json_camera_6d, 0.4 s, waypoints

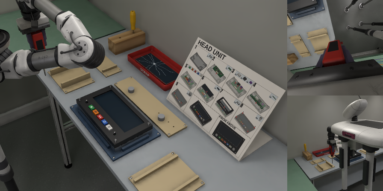R -425 -206 1322, -1 75 66, -81 38 -45, 42. Base. Camera 1804, 1 -76 -65
{"arm": {"position": [-0.425, -0.206, 1.322], "rotation": [0.583, 0.539, -0.608, -0.813, 0.376, -0.445], "gripper": 0.042}, "base": [0.000, 0.000, 0.000]}

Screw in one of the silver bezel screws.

{"arm": {"position": [-0.308, -0.150, 1.256], "rotation": [0.582, 0.537, -0.611, -0.813, 0.376, -0.445], "gripper": 0.032}, "base": [0.000, 0.000, 0.000]}
